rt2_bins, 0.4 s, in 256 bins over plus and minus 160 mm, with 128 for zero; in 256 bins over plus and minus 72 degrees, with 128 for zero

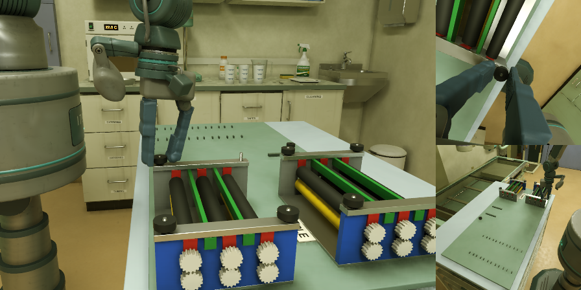R 326 -347 112, -10 -2 -99, -98 -14 10, 25. Base. Camera 296 -905 296, 24 93 -28, 97 -25 1

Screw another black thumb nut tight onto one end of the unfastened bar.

0 131 136 128 129 128 41 255 128 128 128
